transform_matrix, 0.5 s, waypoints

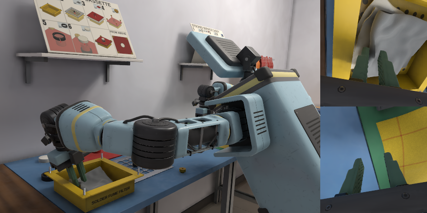R 459 -203 83, 0 -1 -100, 0 -100 1, 35. L 391 590 58, 0 -31 -95, 1 -95 31, 16. Base. Camera -293 997 410, 66 -74 -15, -74 -67 4
right matrix: 1.000 0.002 -0.004 0.459 0.002 -1.000 -0.012 -0.203 -0.004 0.012 -1.000 0.083; gripper: 0.035
left matrix: 1.000 0.007 -0.002 0.391 0.006 -0.952 -0.306 0.590 -0.004 0.306 -0.952 0.058; gripper: 0.016
base: 0.000 0.000 0.000

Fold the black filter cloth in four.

left matrix: 1.000 0.010 0.005 0.391 0.011 -0.984 -0.175 0.594 0.003 0.175 -0.984 0.087; gripper: 0.018
